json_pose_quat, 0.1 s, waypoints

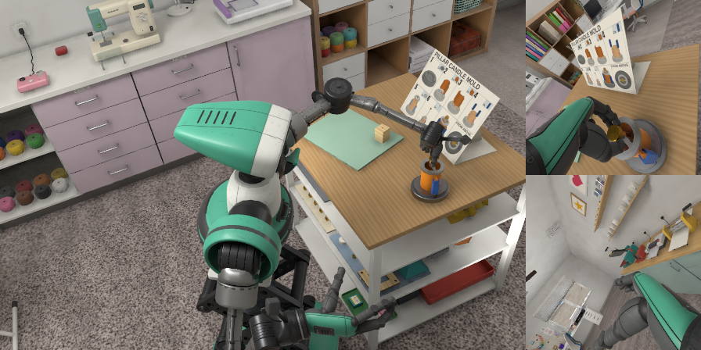R 351 -362 513, 53 85 9, 85 -52 -4, 96, tips 15 -12 123, 21 106 124, 4 106 125, -13 107 122, -28 104 102. L 565 437 158, 0 0 -100, -15 -99 0, 24, tips 16 -25 125, 24 -63 126, 7 -66 125, -10 -41 66, -21 -39 60. Base. Camera 368 -942 1369, -23 71 -67, 97 18 -14
{"right": {"position": [0.351, -0.362, 0.513], "rotation": [0.371, -0.598, -0.316, -0.636], "gripper": 0.096, "thumb": [0.015, -0.012, 0.123], "index": [0.021, 0.106, 0.124], "middle": [0.004, 0.106, 0.125], "ring": [-0.013, 0.107, 0.122], "little": [-0.028, 0.104, 0.102]}, "left": {"position": [0.565, 0.437, 0.158], "rotation": [0.000, 0.997, -0.074, -0.002], "gripper": 0.024, "thumb": [0.016, -0.025, 0.125], "index": [0.024, -0.063, 0.126], "middle": [0.007, -0.066, 0.125], "ring": [-0.010, -0.041, 0.066], "little": [-0.021, -0.039, 0.060]}, "base": [0.000, 0.000, 0.000]}

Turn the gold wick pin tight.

{"right": {"position": [0.351, -0.363, 0.513], "rotation": [0.369, -0.597, -0.317, -0.638]}, "left": {"position": [0.565, 0.437, 0.159], "rotation": [0.000, 0.974, -0.227, -0.002], "gripper": 0.007, "thumb": [0.018, -0.055, 0.113], "index": [0.022, -0.050, 0.120], "middle": [0.006, -0.053, 0.119], "ring": [-0.010, -0.041, 0.063], "little": [-0.021, -0.039, 0.057]}, "base": [0.000, -0.001, 0.000]}
